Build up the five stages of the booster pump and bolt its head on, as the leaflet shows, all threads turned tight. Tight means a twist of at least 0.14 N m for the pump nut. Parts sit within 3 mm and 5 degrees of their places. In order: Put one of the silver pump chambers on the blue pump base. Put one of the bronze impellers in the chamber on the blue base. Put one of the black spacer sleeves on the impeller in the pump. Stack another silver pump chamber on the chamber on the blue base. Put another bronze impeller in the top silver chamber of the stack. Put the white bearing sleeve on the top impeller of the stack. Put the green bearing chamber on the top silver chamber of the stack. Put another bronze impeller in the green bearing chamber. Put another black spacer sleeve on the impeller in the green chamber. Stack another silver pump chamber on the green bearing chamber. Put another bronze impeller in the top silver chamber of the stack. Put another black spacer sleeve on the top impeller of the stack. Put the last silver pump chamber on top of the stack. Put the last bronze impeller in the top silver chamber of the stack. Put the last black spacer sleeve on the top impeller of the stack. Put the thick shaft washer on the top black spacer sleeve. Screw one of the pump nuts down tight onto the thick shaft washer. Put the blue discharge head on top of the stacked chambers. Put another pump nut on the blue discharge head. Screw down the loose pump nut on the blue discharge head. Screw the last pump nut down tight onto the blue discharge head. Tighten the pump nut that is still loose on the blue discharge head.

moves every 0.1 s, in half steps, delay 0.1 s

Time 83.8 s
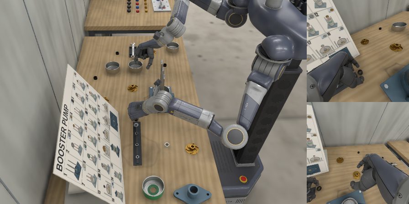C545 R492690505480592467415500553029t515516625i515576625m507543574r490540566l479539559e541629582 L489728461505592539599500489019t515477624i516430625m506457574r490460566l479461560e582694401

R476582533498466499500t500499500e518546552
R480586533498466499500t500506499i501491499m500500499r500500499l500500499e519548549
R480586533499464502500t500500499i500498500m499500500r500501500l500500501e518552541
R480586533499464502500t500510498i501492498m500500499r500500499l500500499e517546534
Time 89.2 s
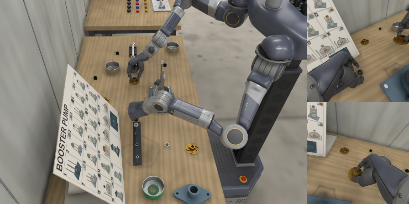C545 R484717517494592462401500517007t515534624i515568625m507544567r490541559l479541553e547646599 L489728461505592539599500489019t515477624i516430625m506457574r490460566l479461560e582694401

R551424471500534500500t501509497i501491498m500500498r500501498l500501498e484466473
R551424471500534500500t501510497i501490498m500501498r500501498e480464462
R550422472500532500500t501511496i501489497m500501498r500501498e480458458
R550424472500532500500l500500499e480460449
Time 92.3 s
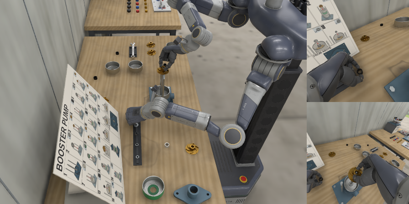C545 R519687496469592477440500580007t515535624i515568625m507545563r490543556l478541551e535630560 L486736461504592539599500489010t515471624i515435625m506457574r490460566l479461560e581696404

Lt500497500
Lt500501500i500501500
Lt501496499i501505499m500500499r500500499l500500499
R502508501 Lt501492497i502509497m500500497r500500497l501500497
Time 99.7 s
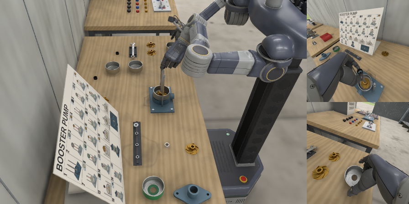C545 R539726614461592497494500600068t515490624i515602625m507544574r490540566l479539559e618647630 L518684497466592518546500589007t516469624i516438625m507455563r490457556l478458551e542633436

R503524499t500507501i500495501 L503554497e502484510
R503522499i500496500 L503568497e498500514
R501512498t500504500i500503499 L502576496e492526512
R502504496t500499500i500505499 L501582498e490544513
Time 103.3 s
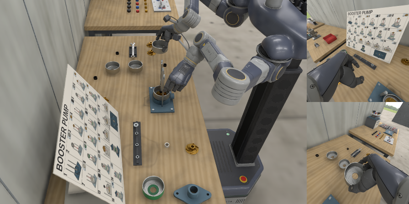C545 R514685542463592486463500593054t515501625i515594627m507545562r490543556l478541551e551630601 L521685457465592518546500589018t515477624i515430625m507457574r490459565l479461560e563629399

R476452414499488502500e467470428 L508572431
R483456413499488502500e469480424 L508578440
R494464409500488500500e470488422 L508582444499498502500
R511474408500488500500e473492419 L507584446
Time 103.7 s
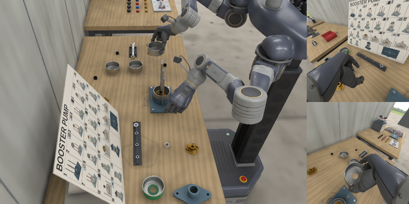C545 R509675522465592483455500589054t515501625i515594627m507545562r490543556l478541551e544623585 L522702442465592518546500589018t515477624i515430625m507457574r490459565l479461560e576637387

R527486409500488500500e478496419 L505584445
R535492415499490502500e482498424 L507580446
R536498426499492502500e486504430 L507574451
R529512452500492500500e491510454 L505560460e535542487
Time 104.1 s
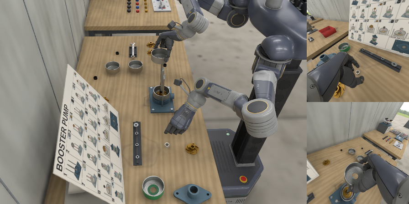C545 R515673502466592480448500585054t515501625i515594627m507545562r490543556l478541551e538622567 L523720430465592518545500589018t515477624i515430625m507457574r490459565l479461560e586645381

R515522476498494499500e495512478 L504542471e535548492
R507516494 L504520486498498499500e520534496
Rt501522500 L503504499e505514498
Le498500499
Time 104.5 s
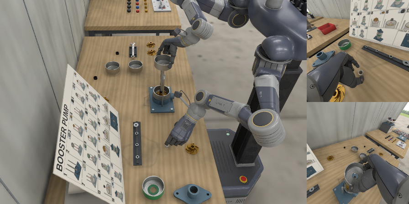C545 R518677497467592478445500584054t515501625i515594627m507545562r490543556l478541551e537624559 L524728424465592518545500589018t515477624i515430625m507457574r490459565l479461560e592653379

hold
hold
hold
R503498503 L501498503
R502498505 L500498504
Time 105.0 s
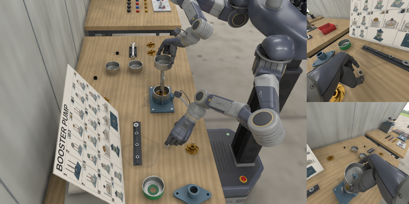C545 R518677497467592478445500584054t515501625i515594627m507545562r490543556l478541551e537624560 L524728425465592517545500590018t515477624i515430625m507457574r490459565l479461560e592653379

hold
hold
hold
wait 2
R503496503
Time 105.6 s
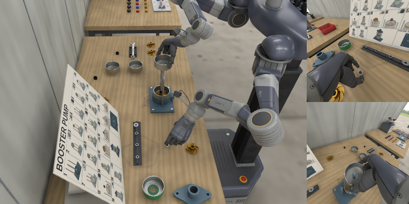C545 R518677497467592478445500584054t515501625i515594627m507545562r490543556l478541551e537624560 L524728425465592517545500590018t515477624i515430625m507457574r490459565l479461560e592653379

L503498503
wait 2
R503508503
R503520503
R501530503
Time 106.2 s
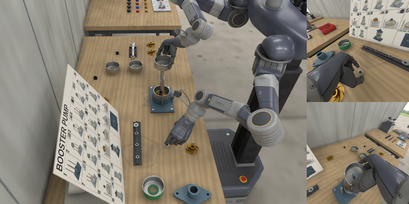C545 R518678497467592478445500584054t515501625i515594627m507545562r490543556l478541551e537625560 L524728425465592517545500590018t515477624i515430625m507457574r490459565l479461560e592654379

R502538501e495516496
R504552502e500502491
R504562502e499504488
R503570503e493526486
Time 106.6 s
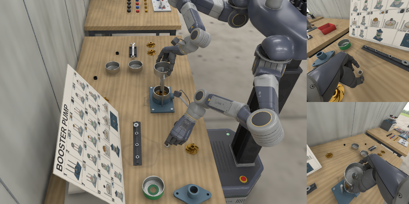C545 R517689497467592478445500584054t515501625i515594627m507545562r490543556l478541551e536627559 L524728425465592517545500590018t515477624i515430625m507457574r490459565l479461560e592654379

R503578503e491540487
R503580503e491544485
R503574503
R504558502
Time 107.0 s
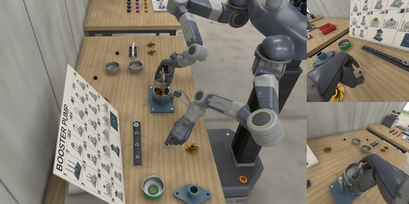C545 R518707497467592479445500584054t515501625i515594627m507545562r490543556l478541551e534635556 L524728425465592517545500590018t515477624i515430625m507457574r490459565l479461560e592654379

R504542502e496540494
R503528503
R503520503
R501510503
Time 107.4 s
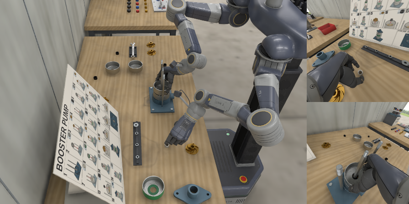C545 R518716497467592478445500584054t515500625i515594627m507545562r490543556l478541551e533643554 L524728425465592517545500590018t515477624i515430625m507457574r490459565l479461560e592653379

Rt500522500
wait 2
Rt500511501i500491501
Rt501500500i500499500
R501498503t500499500i500501500
R501492503t500499500i500502500
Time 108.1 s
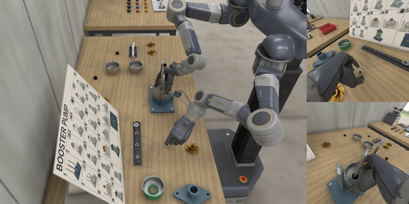C545 R518717497467592478445500584056t515499625i515595627m507545562r490543556l478541551e533644554 L524728425465592517545500590018t515477624i515430625m507457574r490459565l479461560e592653379

R501468503
R503438503e503464512
R504414502i500498500e507450510
R504400502t500497500i500499500m500499505r500499504l501498502e509444513
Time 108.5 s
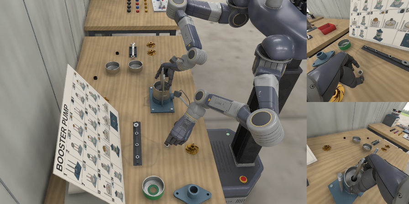C545 R518707498467592478445500584058t515498625i515597626m507545562r490543556l478541551e533640556 L524728425465592517545500590018t515477624i515430625m507457574r490459565l479461560e592654379

R502396501i500502499m500499506l500498505e510444516
R501400507t500497500i500504499m500500506r500497504l501498505e514448517
R500416529t500498500m500500506r500499505l500499503e515458534
R496440556500502500500i500502500m500500505r500499505l500500502e517466559
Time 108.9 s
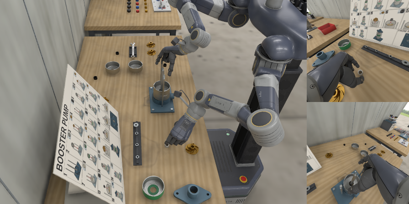C545 R518685498467592478445500584061t515495625i515598626m507544568r490540561l479539556e536628559 L524728425465592517545500590018t515477624i515430625m507457574r490459565l479461560e592654379

R493468583500506500500m500499505l500500502e520478580
R491492600500508500500t500503500i500496500r500500503l501500503e525490593
R491502606500506500500t500511500i500490500l501500503e533498599
R492506604500506500500i500491500e537512601
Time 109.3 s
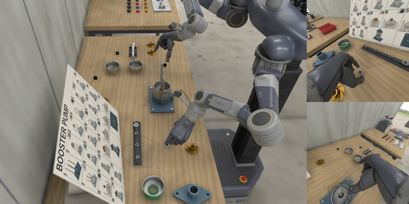C545 R516679517467592480449500586059t515496625i515596626m507543574r490540566l479539558e541622576 L524728425465592517545500590018t515477624i515430625m507457574r490459565l479461560e592654379

R492512602502508501500t500509499i500491499e536534598
R492520602502508501500t500509499i500490499e542546594
R491528601500506500500t500511500i500490500e554544589
R492534598499506502500t500512500i500488500e561544583
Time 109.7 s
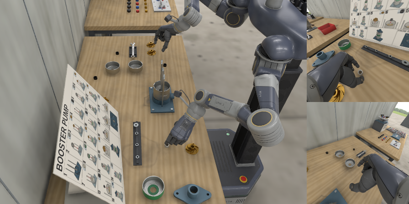C545 R513683540466592482453500588040t515509624i515583625m507543574r490540566l479539560e550628598 L524728425465592517545500590018t515477624i515430625m507457574r490459565l479461560e592654379

R493540596499508502500t500511500i500489500e564540571
R492544593500508500500t500509500i500495500e568528562
R493546591502508501500t500501500i500496500e568522553
R493546591502508501500t500502500e571518551
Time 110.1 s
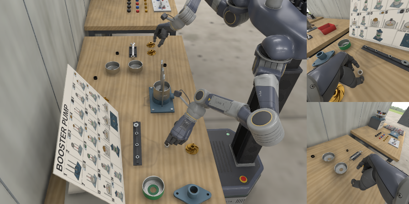C545 R511692561464592483458500591022t515521624i515573625m507543574r490540566l479539560e564636615 L524728425465592517545500590018t515477624i515430625m507457574r490459565l479461560e592654379

R493546591500506500500i500496500e573516542
R492548593500506500500t501509498i501490498m500500498r500500498l500500498e567518531
R493548591500508500500t500502500i500497500m499500500r500500499l500500499e563520527
R493546591502508501500i499502500r500500501l500500501e556516522
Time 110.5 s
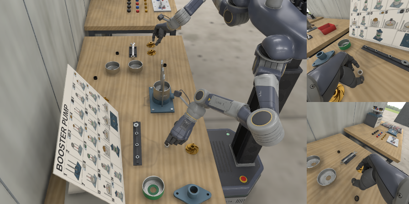C545 R509702579464592485462500592018t515523624i516568625m507543574r490540566l479539559e580640625 L524728425465592517545500590018t515477624i515430625m507457574r490459565l479461560e592654379

R493544591502506501500t499497501i499506501m500500501r500500501l500500501e553514518
R493546591500506500500e547518513
R493548591500508500500e536524508
R492546589500508500500e530524507
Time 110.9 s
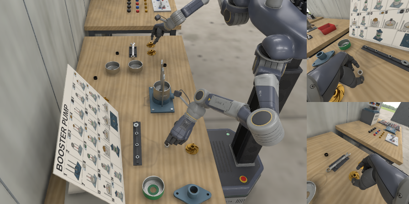C545 R507714602463592487467500595019t515523624i515571625m506543574r490540566l478539560e593644629 L524728425465592517545500590018t515477624i515430625m507457574r490459565l479461560e592654379

R492544589501506503500e523518506
R494542585501506503500
R495532568500506500500
R498522547500504500500
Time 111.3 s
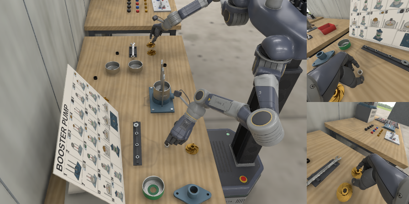C545 R505724621462592489472500596019t515523624i515571625m507543574r490540566l478539560e599649630 L524728425465592517545500590018t515477624i515430625m507457574r490459565l479461560e592654379

R500512524
hold
hold
hold
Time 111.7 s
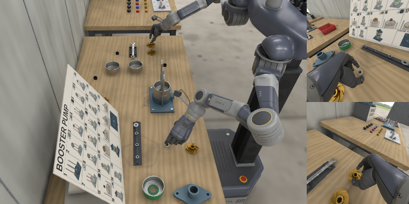C545 R504726626462592489473500596019t515523624i515571625m507543574r490540566l478539560e600651630 L524728425465592517545500590018t515477624i515430625m507457574r490459565l479461560e592654379

hold
hold
R501498498
hold
R501498498
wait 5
R501516507e490506498
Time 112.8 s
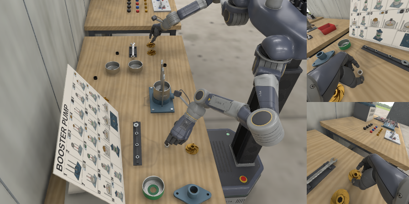C545 R504726625462592490473500596019t515523624i515571625m507543574r490540566l478539560e600651630 L524728425465592517545500590018t515477624i515430625m507457574r490459565l479461560e592654379

R498532514t500505500i500496500
R499534511t500506500i500495500
R501530503i500495500
R502516501t500505500i500494500
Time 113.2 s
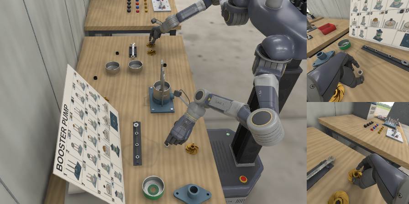C545 R504733628462592489473500596013t515527624i515567626m507543574r490540566l478539560e599654630 L524728425465592517545500590018t515477624i515430625m507457574r490459565l479461560e592654379

Rt500504500i500494500
Rt500504500i500496500
Rt500502499i501496499
Rt500507498i501492497m500500498r500500498l501500498
Rt501511497i502488496m500500497r500500497
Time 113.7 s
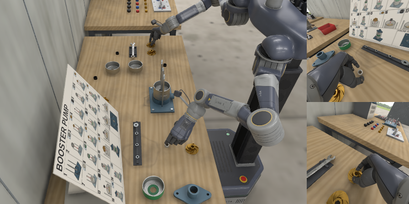C545 R504734628462592490473500596009t515530625i515564626m507543574r490540566l478539560e599656629 L524728425465592517545500590018t515477624i515430625m507457574r490459565l479461560e592654379

R501494498m500500497l501501497
R503470495t501512497i502488497m500500497r500500497e497480501
R502442486m500500497r500500497l501500497e497458503
R507434457500498500500m500500497r500500497l500500498
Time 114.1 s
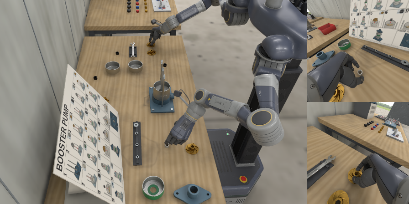C545 R504732627462592489473500596008t515530624i516563625m507543571r490540563l479540557e599654629 L524728425465592517545500590018t515477624i515430625m507457574r490459565l479461560e592654379

R511438424500494500500m500500497r500500497l500500498
R511444410500494500500m500500497r500500497l500500498e483472499
R511450406500494500500e471476496
R511452406500492500500m500500497r500501497l500501498e464478492
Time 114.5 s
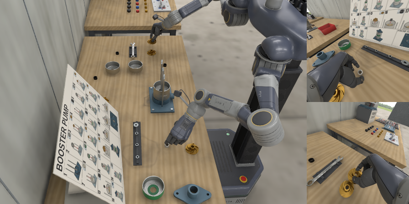C545 R505718613462592488470500595008t515530625i516563626m507544567r490540560l479540554e597647630 L524728425465592517544500590018t515477624i515430625m507457574r490459565l479461560e592654379

R513456405500492500500e459484490
R511452406500492500500e451484486
R511454404498492499500m500501498r500501499l500501499e446486484
R511454404500494500500e437484480
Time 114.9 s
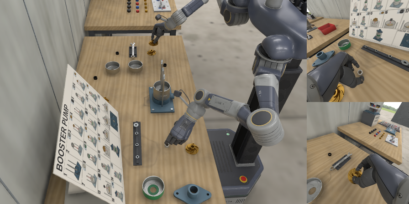C545 R507708592463592487465499594008t515530625i516563626m507544564r490541557l478541552e589642628 L524728425465592517545500590018t515477624i515430625m507457574r490459565l479461560e592654379

R512454407500494500500e433484473
R511454406500492500500r499502499e428486465
R511452406500492500500e426482459
R513452405500492500500e423486451
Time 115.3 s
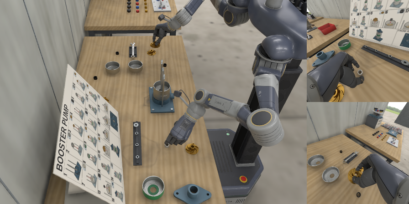C545 R510698571464592485460499592009t515530625i516563626m507545563r490542556l478541551e574639622 L524728425465592517545500590018t515477624i515430625m507457574r490459565l479461560e592654379

R513454405500494500500e421486442
R511454406498494499500e426480435
R511454406498492499500e435464426
R512454407500492500500e442456420
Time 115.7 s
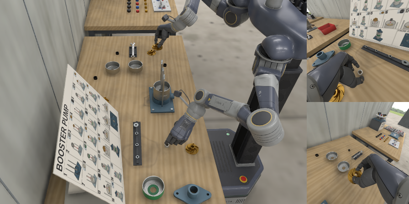C545 R512688550465592483455500590009t515530625i516563626m507545563r490543556l478542551e557635609 L524728425465592517544500590018t515477624i515430625m507457574r490459565l479461560e592654379

R512454407500492500500e449458415
R511460404500492500500e453468412
R512468402500492500500e456480409
R513478400500494500500e460490405
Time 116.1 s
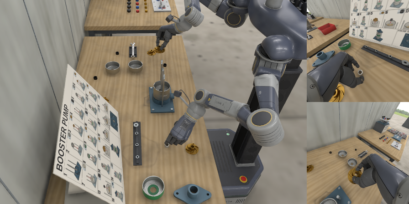C545 R514678528466592481450499587009t515530625i516563626m507545563r490543556l478542551e545626590 L524728425465592517544500590018t515477624i515430625m507457574r490459565l479461560e592654379

R511486399498494499500e467496399
R512492402498492499500e475500407
R512500413499492502500e484500415
R509514442499494502500e494496442
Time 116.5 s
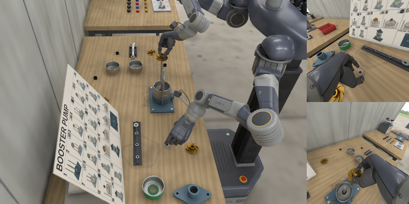C545 R517675506468592479446500584009t515530625i516563626m507545563r490543556l478542551e538624569 L524728425465592517545500590018t515477624i515430625m507457574r490459565l479461560e592654379

R507522470e501488470
R504514491e503488488
R502504501
hold
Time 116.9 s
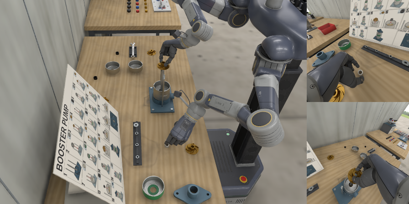C545 R518679497467592478444499583009t515530625i516563626m507545563r490543556l478542551e538623559 L524728425465592517544500590018t515477624i515430625m507457574r490459565l479461560e592654379

hold
hold
hold
R502498505
hold
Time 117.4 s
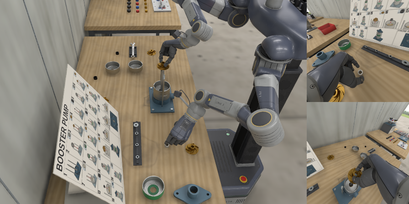C545 R518679497467592478444500583009t515530625i516563626m507545563r490543556l478542551e538623560 L524728425465592517545500590018t515477624i515430625m507457574r490459565l479461560e592654379

hold
R503498503
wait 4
Rt502512496i501489496
hold
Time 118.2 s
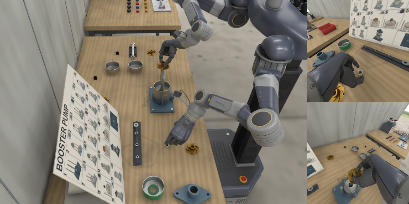C545 R518679497467592478444500583009t515530625i516563626m507545563r490543556l478542551e538623560 L524728425465592517545500590018t515477624i515430625m507457574r490459565l479461560e592654379

hold
R504506502500498500500 L497516492
R504514502 L493532486t500496500i500503500e512528499
R502518501 L496536489e513538501
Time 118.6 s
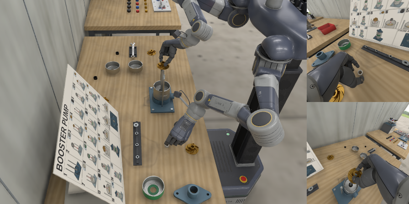C545 R518679497468592478443500582009t516530624i515563625m507545563r490543556l478542551e537623560 L523730424465592517545500590018t515477624i515430625m507457574r490459565l479461560e592654379

R502520501 L499530497t500496500i500503500e513538501
R503522503 L502518501t500496500i500503500e508526502
R503522503 Lt500496500i500503500
R501520503 L503500503500500500500i500503500
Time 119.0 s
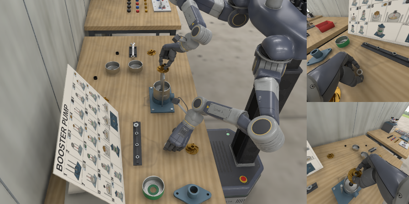C545 R518684497468592478443500582009t516530624i515563625m507545563r490543556l478542551e537625560 L522736423465592517545500589013t515473624i516433625m507457574r490459565l479461560e595662379

R502518501 Lt499496500i500504500
R502512501 Lt499496500
Lt499496500i499499500
Lt500496499i500503499l500500499
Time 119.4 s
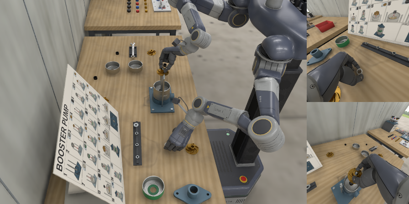C545 R518688497468592478443500582008t516530624i515563625m507545563r490543556l478542551e536628559 L523736423465592518545500589009t516470625i516436625m507457574r490459565l479461560e595662379

Lt500492498i501507498m500500497r500500498l500500498
R501502503 Lt500489497i502512497r500500497l501500497
R501526503500498500500 Lm500500497
R501554503500496500500t500511497i502489497e494528495 Lt500488496m500500497r500500497l501499497
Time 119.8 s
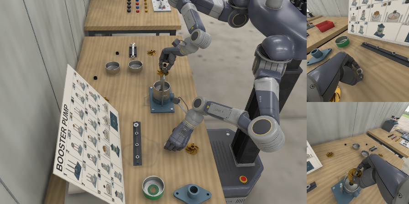C545 R518688497468592478443500582009t516530624i515563625m507545563r490543556l478542551e536628559 L523736423465592518545500589007t516469625i515437625m507456573r490459565l478461559e595662379

R504572502500496500500e492532494 Li501510497m500500497r500500497
R504584502500496500500e492540490 Lm500500497l500500498
R501590503501496498500e492548490 Lt500492498i501507498m500500497r500500497l500500498
R501588503499496497500e494548489 Lt500495499i501504499m500500497l500500498
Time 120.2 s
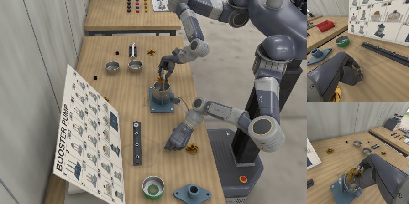C545 R518701497467592477441499581009t517530624i516563625m507545563r490543556l478542551e534634558 L523736423465592518545500590006t515468624i515438625m507456569r490459561l479460555e595662379

R502570501 Lr500499498l500499498
R502554501501498498500 Li500506499
R502544501 Lt501494498i501507498
R502538501 Lt501493498i501509498m500499499r499499499
